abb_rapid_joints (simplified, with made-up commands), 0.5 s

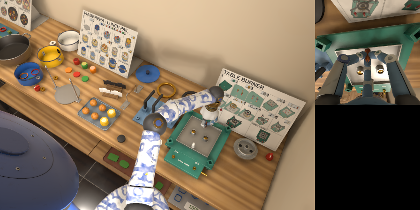R joints -26 70 -70 63 64 83 96, 653 -31 936, 0 1 -100, -62 -78 -1, 5, tips 0 -11 146, 10 6 145, -9 5 146. Torso joints 551. Base. Camera -85 -157 2079, 50 29 -81, 50 -86 1
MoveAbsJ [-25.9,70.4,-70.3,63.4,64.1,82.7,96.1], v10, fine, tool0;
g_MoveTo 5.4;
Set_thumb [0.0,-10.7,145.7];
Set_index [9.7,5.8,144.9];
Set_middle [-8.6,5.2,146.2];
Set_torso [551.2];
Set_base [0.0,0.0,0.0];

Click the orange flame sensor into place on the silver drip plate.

MoveAbsJ [-25.7,70.0,-70.2,63.0,63.6,83.1,96.3], v10, fine, tool0;
g_MoveTo 0.0;
Set_thumb [0.0,3.4,137.9];
Set_index [-7.0,-4.0,134.3];
Set_middle [10.2,-5.9,133.7];
Set_base [0.1,0.0,0.0];
